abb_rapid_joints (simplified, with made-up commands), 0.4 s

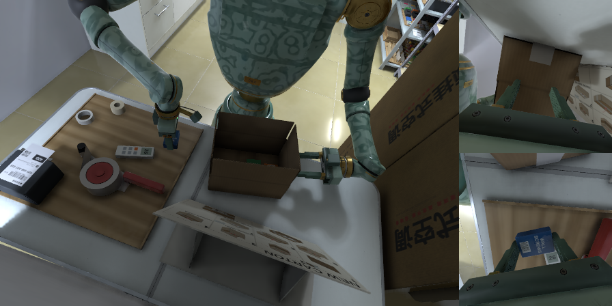R joints 81 45 -103 112 -138 85 -58, 411 -196 76, 0 0 -100, 96 27 0, 63. L joints 0 23 12 91 137 -109 -58, 373 229 92, 17 -96 -21, 99 17 -1, 60. Torso joints 289. Base. Camera 846 52 723, -57 -6 -82, -28 95 12
T_ROB_R: MoveAbsJ [81.0,45.3,-103.2,112.3,-137.7,85.1,-58.2], v10, fine, tool0;
T_ROB_R: g_MoveTo 63.4;
T_ROB_L: MoveAbsJ [-0.1,22.5,11.6,91.0,137.1,-109.0,-58.5], v10, fine, tool0;
T_ROB_L: g_MoveTo 59.8;
Set_torso [289.4];
Set_base [0.0,0.0,0.0];

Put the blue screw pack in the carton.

T_ROB_R: MoveAbsJ [92.7,37.7,-97.5,115.0,-130.0,98.5,-55.7], v300, fine, tool0;
T_ROB_R: g_MoveTo 62.2;
